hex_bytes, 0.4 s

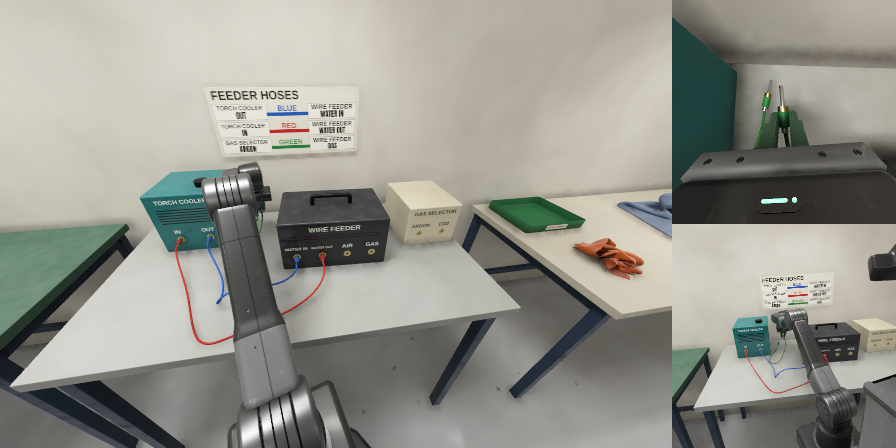R -342 503 892, -13 89 44, 96 0 28, 15. Base. Camera 600, 0 55 83, 100 0 0

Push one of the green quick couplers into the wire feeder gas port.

6CD7DA4407D974B826FFF800800800
